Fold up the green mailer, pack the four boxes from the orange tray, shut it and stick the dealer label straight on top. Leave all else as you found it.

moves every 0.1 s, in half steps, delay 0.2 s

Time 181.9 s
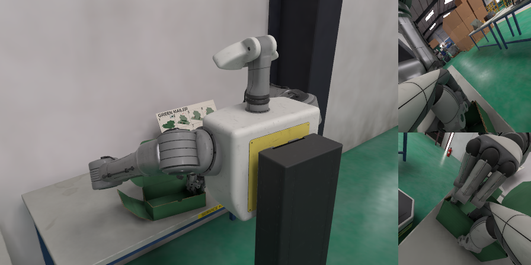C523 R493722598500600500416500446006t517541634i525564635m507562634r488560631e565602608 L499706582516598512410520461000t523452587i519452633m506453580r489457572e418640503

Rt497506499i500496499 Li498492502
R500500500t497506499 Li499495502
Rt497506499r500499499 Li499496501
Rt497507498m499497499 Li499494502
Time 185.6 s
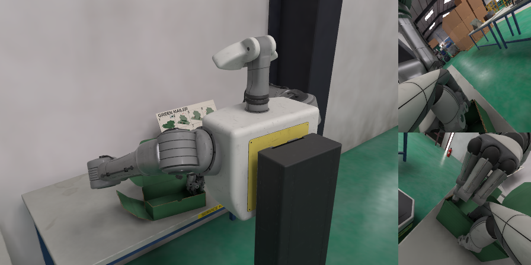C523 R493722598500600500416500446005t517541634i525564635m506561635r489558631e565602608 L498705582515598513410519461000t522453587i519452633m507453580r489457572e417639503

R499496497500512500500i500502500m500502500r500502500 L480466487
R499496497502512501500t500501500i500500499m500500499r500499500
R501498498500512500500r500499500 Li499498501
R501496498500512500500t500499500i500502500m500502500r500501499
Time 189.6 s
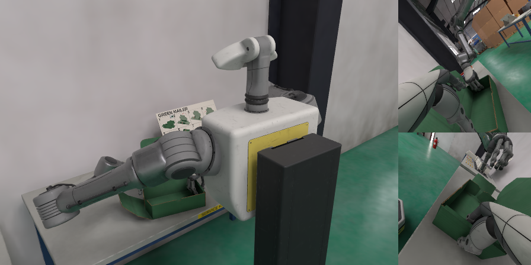C523 R493721598500600500408500461005t517538634i524559635m507559635r489558632e574606609 L442687562525591533433541438095t509506634i524396637m507393635r489393631e397636451

Rt501516494 L423500468508482491500t499495501i500497499m500503500r500503500
Rt501516495 L426502467508482491500t500501499i500489497m500501500
Rt500516495 L429506467508482491500t500498500i500493498m500505500r500505500
Rt500516495 L428512468505484492500t501496499i501498498m500505500r500505500
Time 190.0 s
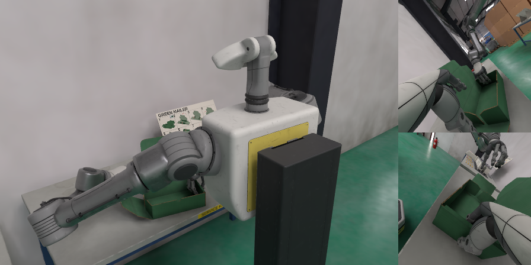C523 R493721598500600500408500461005t517538634i524559635m507559635r489558632e574606609 L425687556527587541444549433088t510502635i524399638m507396635r489397631e400639438

Rt500516495i499493498 L427526470504488493500t501492500i501505499m500505500r500505500e522532481
Rt500516494r500496498 L427544470503488495500t501491500m500505500r500505500e523538491
Rt500516494i499493497 L433558472505488496500t501492500i500505499m500505500r500505500
Rt500516494 L441560474505488496500t500498500i500507500m500505500r500505500
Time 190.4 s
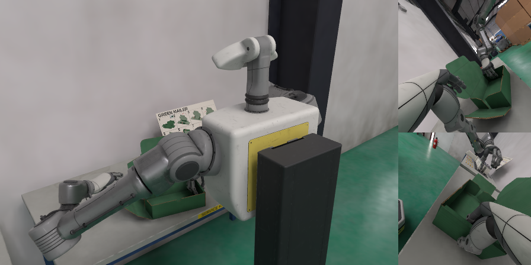C523 R493721598500600500408500461005t517538634i525559635m507559635r489558632e574606609 L410691549528584547454555430080t511496634i525399636m507401635r489402631e403644430

Rt500516494r500497499 L460558481503490495500t500498500i500510500m500505500r500505500
Rt500516495 L479552492502492497500t500498500m500505500
Rt500516495 L498544499i500502500m500505500r500504500
Rt500516495 L512538503i500503500m500504500
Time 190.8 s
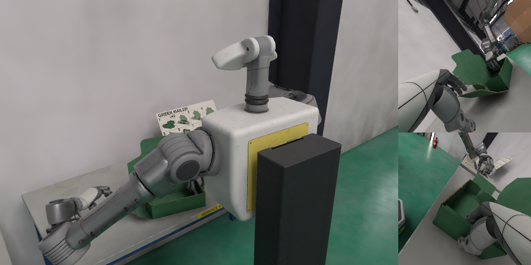C523 R493721598500600500408500461005t517538634i525559635m507559635r489558631e574606609 L398703545527581552462559428068t512492634i525408636m506408635r489409631e408652429

Rt500516495 L525532509t500497500i500504500m500504500r500503500
Rt500516495r500496498 L538530515
Rt500516495 L538522515500498500500t501497500
Rt500516495 L523510508t501497500
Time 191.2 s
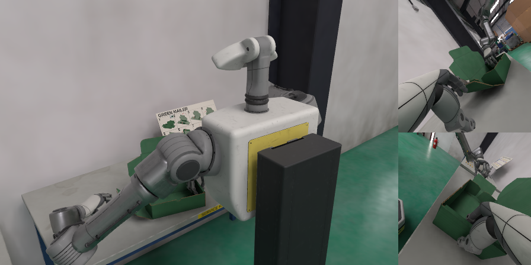C523 R493721598500600500408500461005t517538634i525559635m507559635r489558631e574606609 L401711546527581552463559428060t512489634i525412636m506413636r489412631e412657431

Rt500516495 Lt500494499i499504499m500502499
Rt500516494i499493498r500497499 Lt501488499i499508499m500504499
Rt500516494 Lt500499500i500500499m500499500
Rt500516494 Li500497500m500498500
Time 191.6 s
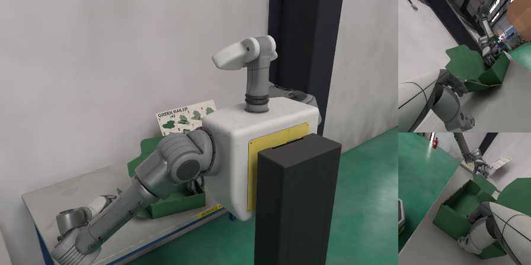C523 R493721598500600500408500461005t517538634i525559635m507559635r489558631e574606609 L405713548527581552464559428052t513484634i525416635m506415635r489413631e414660432

Rt500516494r500496498
Rt500516494
Rt500516494 L504496500
Rt500516494
Rt500516495r500497499
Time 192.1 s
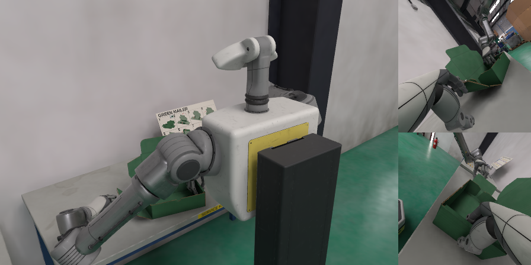C523 R493721598500600500408500461005t517538634i525559635m507559635r488558631e574606609 L405713548527581552464559428054t513484634i524414635m506414635r489413631e414660432

Rt500516495
Rt499516495 L504496500500502500500
Rt499516494 L510482514500508500500
Rt499516494 L518468528500514500500
Rt499516494r501496498 L525462535500518500500
